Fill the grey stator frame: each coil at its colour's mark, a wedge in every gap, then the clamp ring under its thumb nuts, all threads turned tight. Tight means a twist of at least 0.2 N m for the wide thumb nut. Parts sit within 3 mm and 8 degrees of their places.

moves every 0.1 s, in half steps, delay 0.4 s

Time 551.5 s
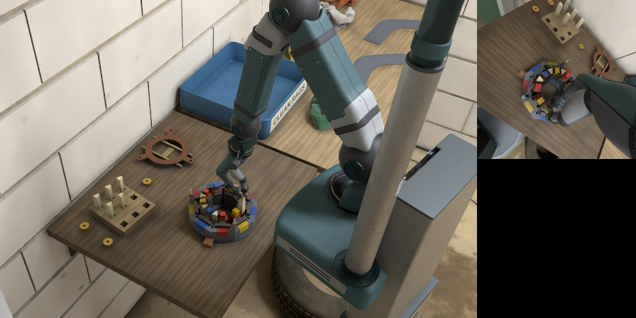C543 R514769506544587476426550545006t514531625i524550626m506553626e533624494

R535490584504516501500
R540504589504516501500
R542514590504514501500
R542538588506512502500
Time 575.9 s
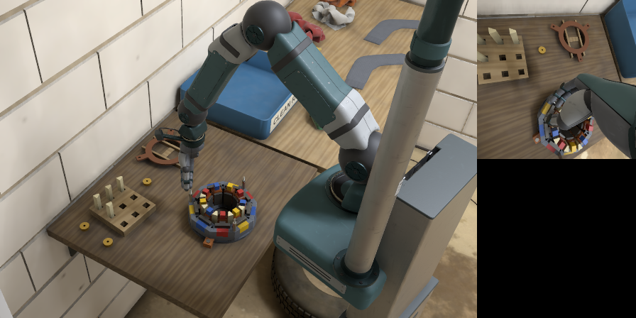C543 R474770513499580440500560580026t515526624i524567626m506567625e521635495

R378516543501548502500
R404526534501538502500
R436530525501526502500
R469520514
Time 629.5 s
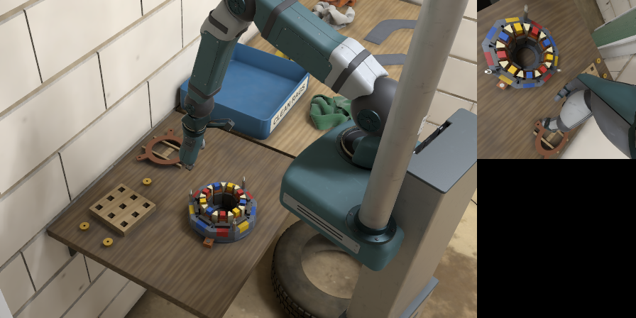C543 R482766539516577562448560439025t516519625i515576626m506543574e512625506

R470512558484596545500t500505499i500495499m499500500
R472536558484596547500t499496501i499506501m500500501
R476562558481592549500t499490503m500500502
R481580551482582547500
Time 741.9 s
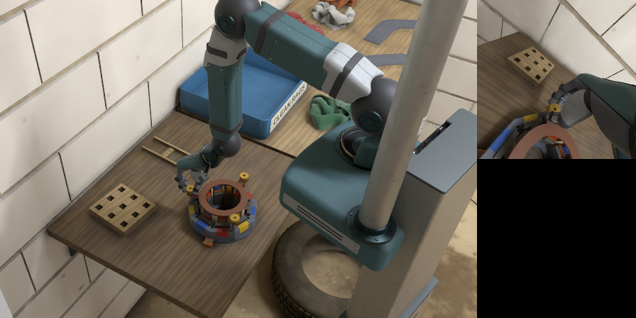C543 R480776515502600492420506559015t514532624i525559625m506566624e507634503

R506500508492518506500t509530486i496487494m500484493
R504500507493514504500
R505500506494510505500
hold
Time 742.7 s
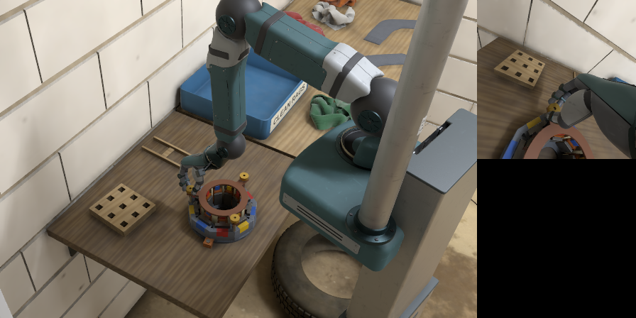C543 R480777515489598483434506575015t514533623i525560625m506566624e507636505

hold
hold
R500500500500500500500
hold
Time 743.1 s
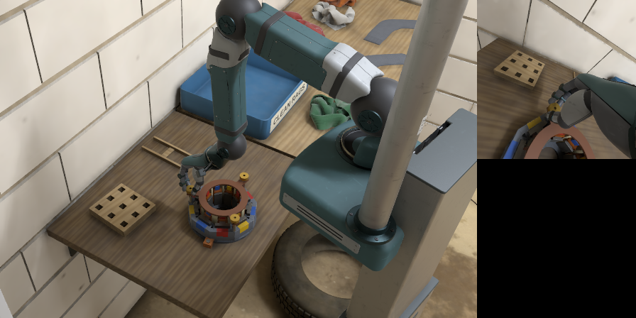C543 R480777515489598483434506575015t514533623i525560625m506566624e507636505

hold
Rt509529487i496485494
R500500500500500500500
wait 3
Rt507523491i497488495m500487495
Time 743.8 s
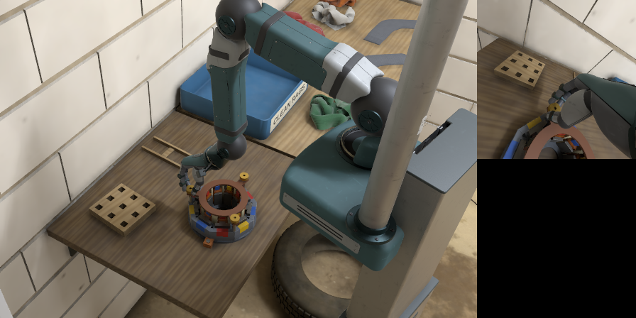C543 R480777515489598483434506575015t514533623i525560625m506566624e507636505

Rt502508498i499496499m500496499
Rt500499500i500501500m500501500
Rt500497500i500503500m500503500
Rt500495500i500505500m500504500
hold
Ri500503500m500502500
Rt501497500i500503500m500499500
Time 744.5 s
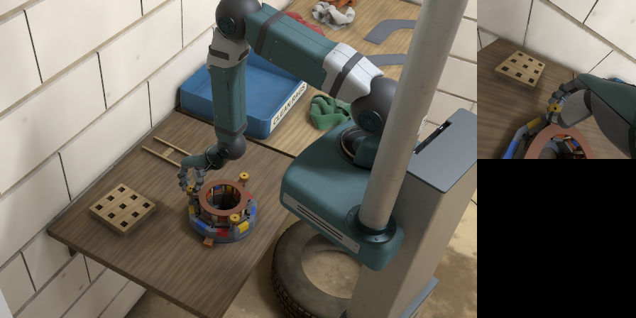C543 R480777515489598483433505574018t514531624i525562625m505568624e507636505

Ri499503500m501497500
R501498502500502500500t501498501m501498501
R504498507498504499500
hold
R501500502500500500500
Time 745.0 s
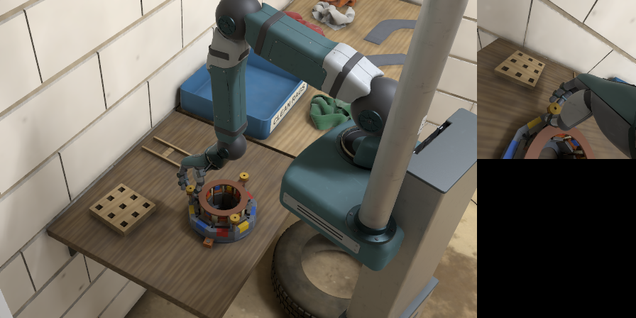C543 R480777515489598483434506575027t514527624i525567625m505571624e507636505

R499500498506490495500
R497500497512476489500
R495498496522456482500
R496500493530438476500
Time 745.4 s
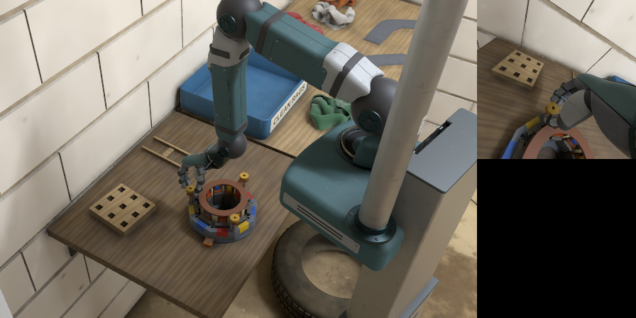C543 R480776516489598482435506576029t515525624i524569625m506569625e508636505

R495500490536430477500
R497500489539430482500
R498500491533446489500
R500500494521466494500t500506500i500496500m500495500
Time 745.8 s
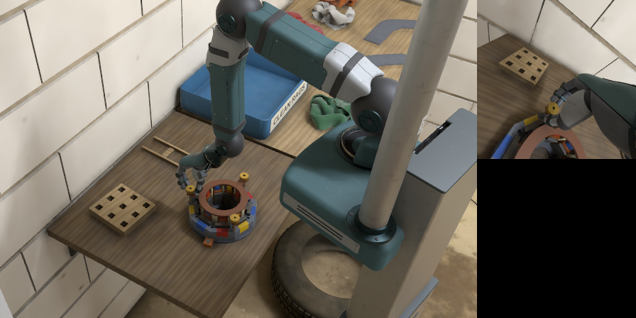C543 R480776515499599490423505564029t515525625i524569625m506569625e507635504

R499500496511482497500
Ri500496500m500495500
R500502500502498499500i500496500m500500499
Rt500500499i500496501m500501500
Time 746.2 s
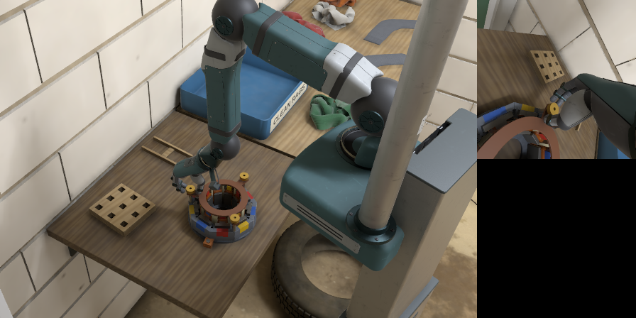C543 R480776515510598518403506524029t515525625i524569625m506569625e505634501

R500500500500498500500i500496500
R501500498t501508498i499498499m500496499
R502500499502498501500t502521494i498493497m500490496
R502500501t502522493i498492497m500489496
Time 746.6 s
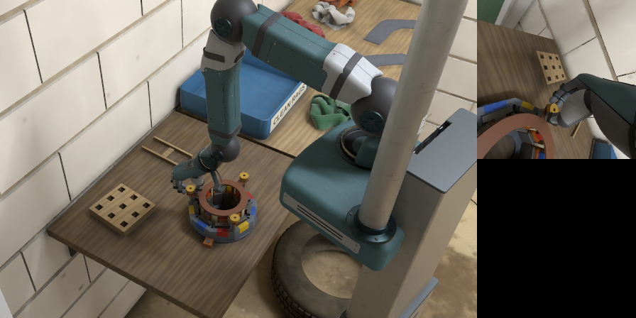C543 R480776515510596524401506515021t515529625i524564625m506566626e505635500

R499500502498502499500t502522493i499491497m499489496
R499500502496506501500t502523492i498490496m499488495
R499498504493510502500
R499498504491514502500t502524491i498490497m500487495
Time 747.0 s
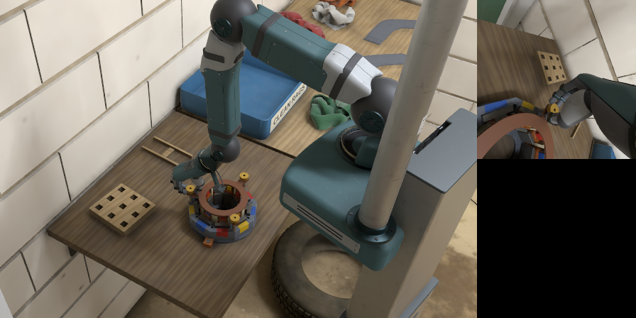C543 R480777514510596525401506514018t515531624i524562625m506566625e505635500

R501498504489516501500t503527489i498489496m500485494
R500498506489516503500t504531486i498487495m499484493
R500500506491518503500t505532486i498486495m499483493
R500498506491518503500i498487495
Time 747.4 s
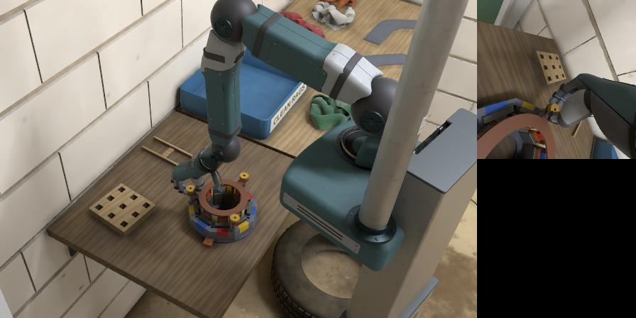C543 R480777514510597522402506518016t515532624i523561625m506566625e505635500

R500498506489518503500
R502500507488520505500
R502500507490520505500
R502500507490520505500
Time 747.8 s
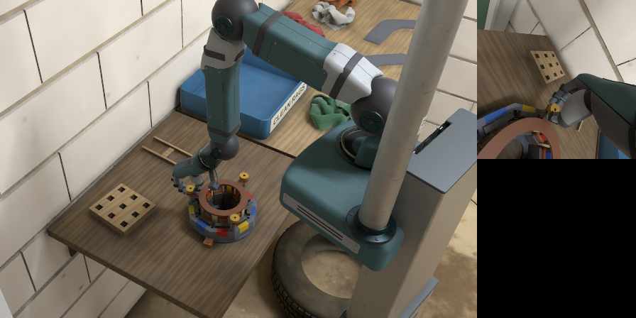C543 R480777514511598514404506528016t514532624i523560624m507566625e506634501

R503500509490520505500t509532485i498489496m498482492
R503500509490520505500
R504500507490520505500
R504500507490520505500
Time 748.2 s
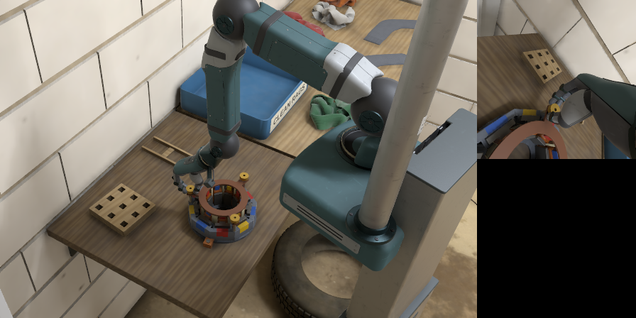C543 R480777514509599505409506540016t512532624i524559624m508566625e506634502

R504500507490520505500
R504500507490520505500
R504500507490520505500
R506500508492518506500
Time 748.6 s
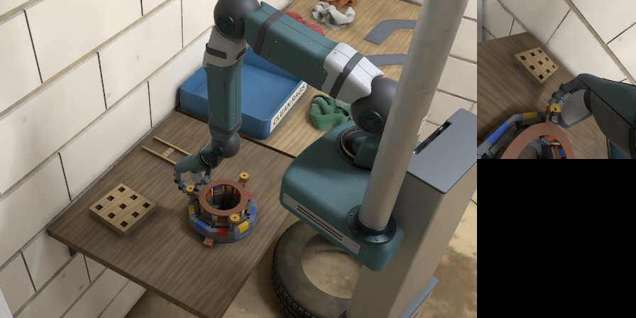C543 R480776514505600497414506551016t513532624i524560624m507567625e506634503

R506500508491518508500t503529487i497489495m498481492
R506500508491520508500
R506500508491520508500
R508498509492518506500
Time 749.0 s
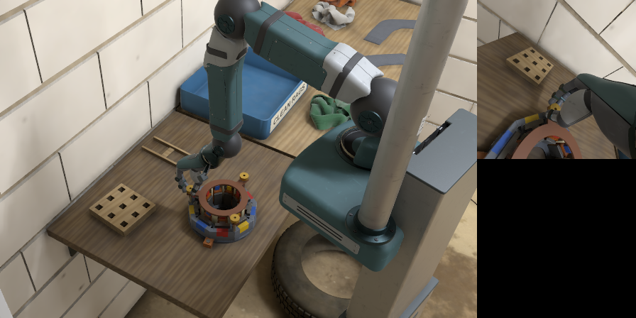C543 R479777514500600490422506562014t517534623i524559624m507566625e507635503

R508498509494514505500
R506500508494510505500
hold
R506498508498504501500
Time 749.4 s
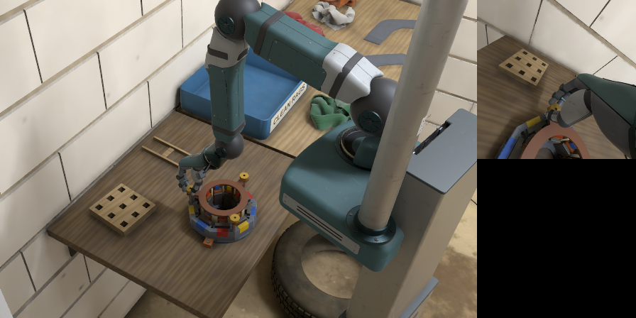C543 R479777514493599485430506571014t517534623i524559624m505566625e507635504

hold
Rt503530486
R501500502500500500500
hold
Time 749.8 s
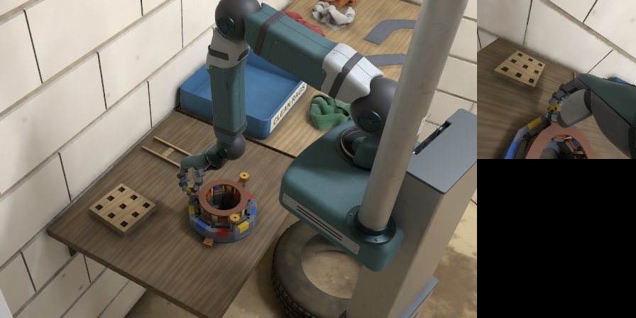C543 R479777515489598483434506575014t516534624i524559624m505566625e507636505

hold
hold
R500500500500500500500
hold
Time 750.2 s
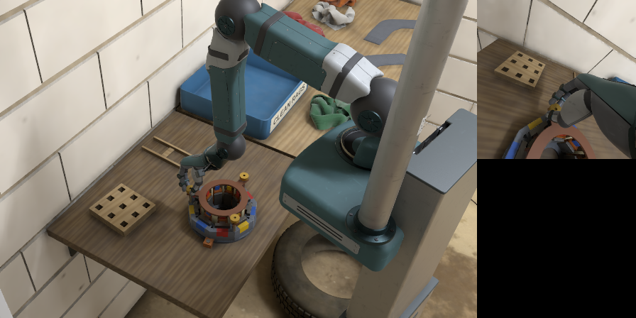C543 R479777514489598483434506575014t515534623i524559624m504566625e507636505

R501500502
hold
R500500500500500500500t503530487m501481492
hold
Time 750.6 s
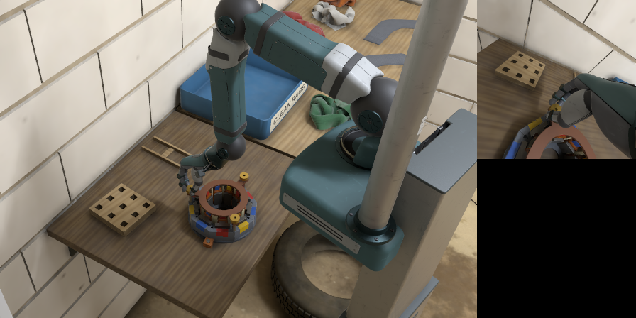C543 R479777514489598483434505575014t515534623i523559624m504566625e507636504

hold
hold
hold
Rt502517494i499494498m501489496
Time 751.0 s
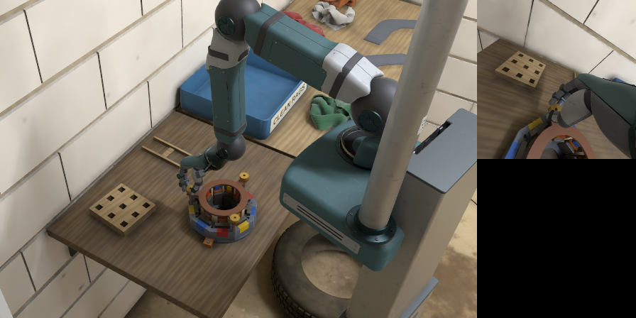C543 R479777514489598483433505574014t515534623i523559624m504566625e507636504

Rt500502500i500499500m500499500
Rt500498500i500502500m500502500
Rt500496500i500504500m499504500
Rt500493500i500507500m500505500
Rt501492500i500508501m501506500
Rt501495500m501502500
Ri500503501m501497500
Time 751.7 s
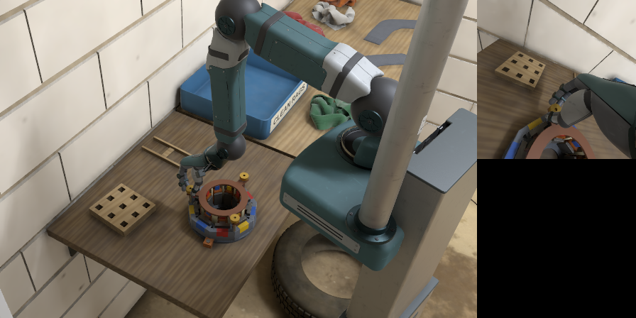C543 R479777514489598483433505574018t514531624i524561624m505568625e507636504

R501500502
R507498506498504499500
R508498509
hold
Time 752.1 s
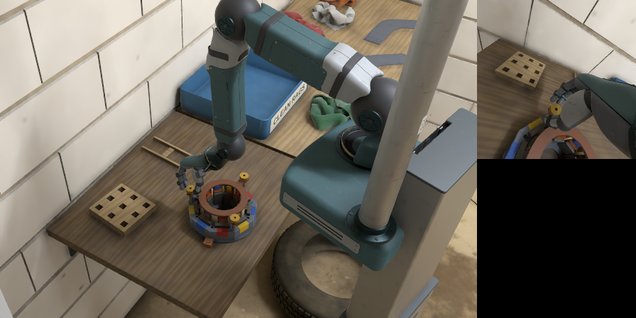C543 R479777514489598483433505574032t515524624i524569625m506573625e507636504

R501500502503496497500
R498500499507484492500
R497500497515468486500
R496500493525448480500
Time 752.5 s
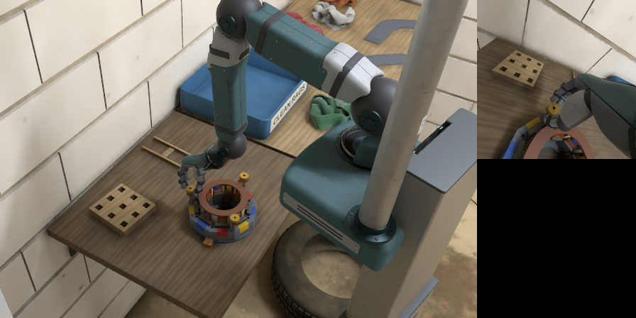C543 R480776515489598482435506576030t515524624i524569625m506569625e508636505

R495500490534434477500
R495500490540428479500
R497500491536436484500
R500500494528454492500
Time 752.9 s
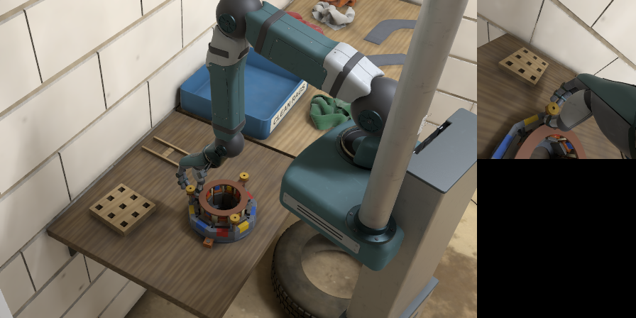C543 R480777515498599489424506564030t515524624i524569625m506569625e507635504

R499500496516474496500t500504500i500495500m500496500
R501500496507488498500
R501500498502496499500i500495500m500496500
R500500500502498501500t500503500i500495500
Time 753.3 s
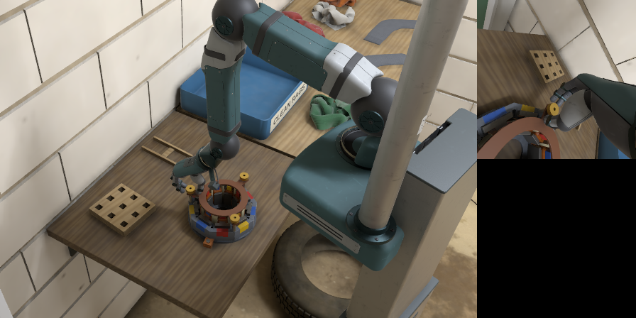C543 R480777515511598518403506524030t515524624i524569625m506569625e506634501

Rt500503500i500495500m501500500
R501500498500498500500i500497500
Rt500509498i499495498m500495498
R502500501500498500500t502521493i498489496m499488495
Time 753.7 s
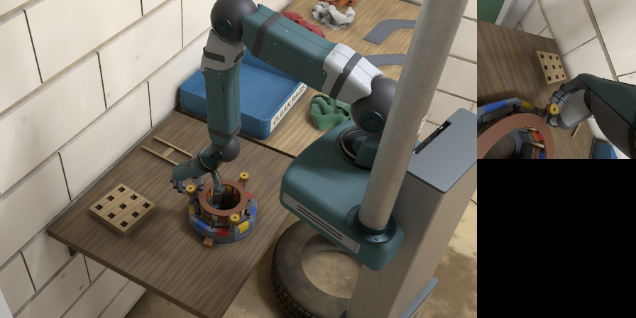C543 R480776515510597524401506516023t515528624i524564625m506566625e505635500

R502500501500500500500t504532486i497484493m499482492
R500500500498502499500t503530487
R499500502496506501500t503530487i497483494m499483493
R501498502493512502500t502529487i497484494
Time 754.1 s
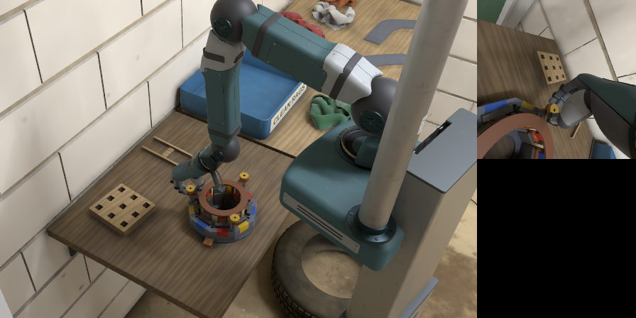C543 R480776514510596525401506515018t516530624i524561625m506565625e505635500

R501498504491516503500m499483493
R501500504489516503500
R501498504489516503500
R502498507489518503500
R502500507489518503500
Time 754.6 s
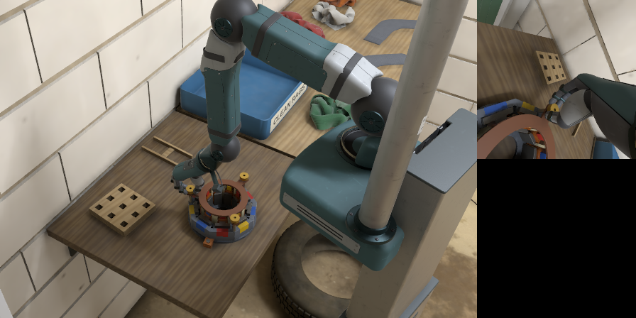C543 R480777514510597522402506519015t516532623i524560625m506564625e505635500

R502498507489518503500
R504498507491518503500
R504500507490518505500
R504500507490520505500t506530487i498486495m498482492
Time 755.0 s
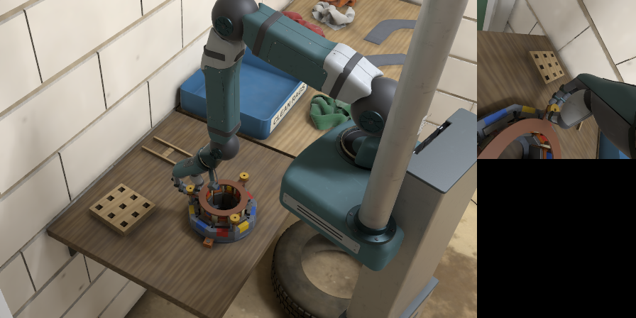C543 R480777514510599513405506530015t515532623i523560625m507565625e506634501

R505498510488520505500
R505498510488520505500
R505500510490520505500
R506500508490520505500
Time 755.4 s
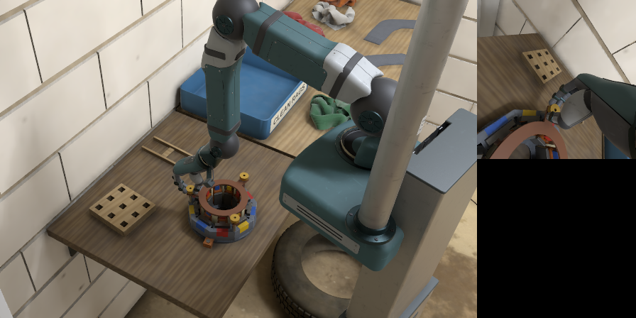C543 R479777514508600505409506541015t513532623i523559625m507565625e506634502

R506498508490520505500
R504498507490520505500
R506498508491520508500t509530487i497487494m501481492
R506498508491520508500
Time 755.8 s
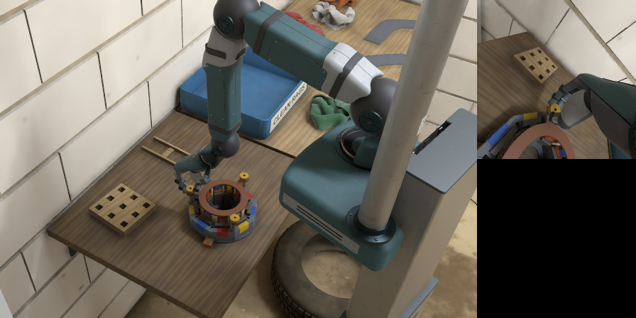C543 R479777514505600497415506552015t512532623i524558625m505565625e507634503

R506500508491520508500
R506500508491520508500t511530487
R506500508491518508500
R506500508492516506500
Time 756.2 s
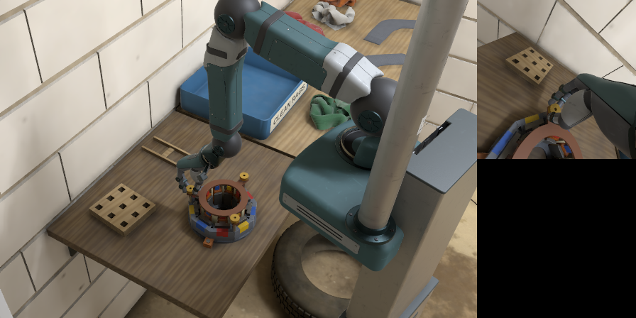C543 R479777514499599490422506563014t511532623i524558625m504565625e507635504

R507500506494514505500t512530487
R507500506495510503500
Rt513530486
hold
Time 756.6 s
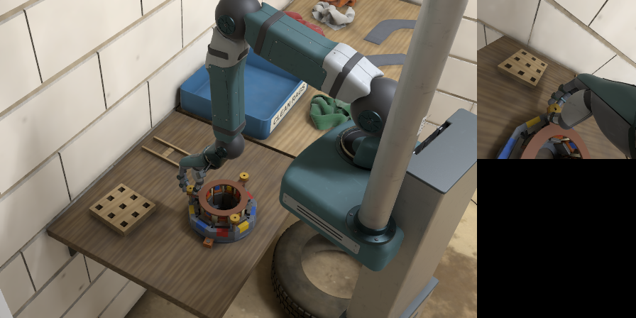C543 R479777515492599485430506571014t511532623i525558625m506565625e507636504

hold
R501500502500500500500t514530487i496487494m499480491
hold
Rt500525489i496487494m500478490
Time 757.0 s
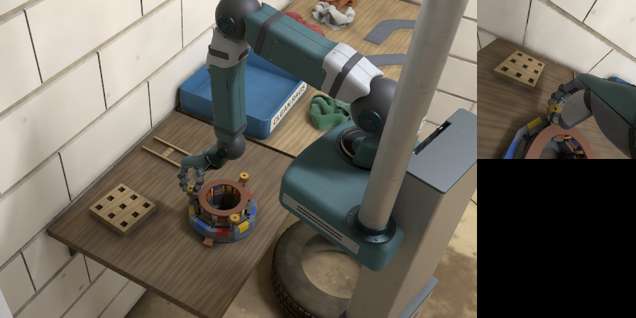C543 R479777515489598482434506575014t511532623i525558625m506566625e507636505

Rt493515493i497487495m501484493
Rm501485494
Rt493514493m501484493
R511502497t493515493i497485494
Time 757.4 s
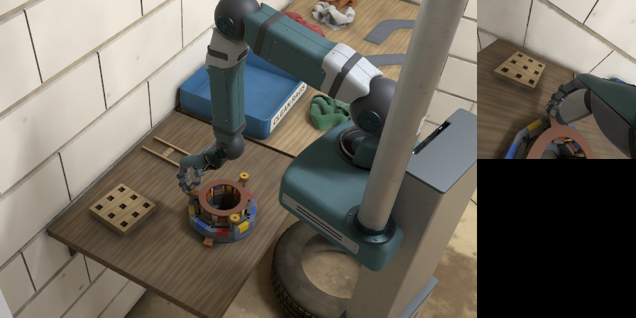C543 R478776515489598483434505575000t527547618i524555623m504562624e507636505

Rt495513493i497487495m500484493
Rt494502499i498496498m499491496
Rt492484504i499508501m499502499
Rt491475505i500514501m500508500
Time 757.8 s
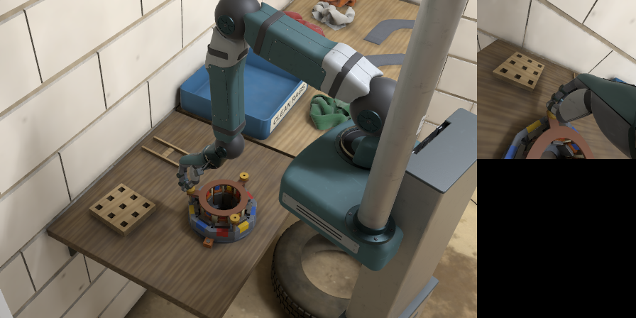C543 R478776515488598483434505575000t527548618i524555624m506561625e507636505

Rt489471506i501517502m499508501
Rt487470506i500510501m499507501
Rt488482502i500503500
Rt496498501m500501500
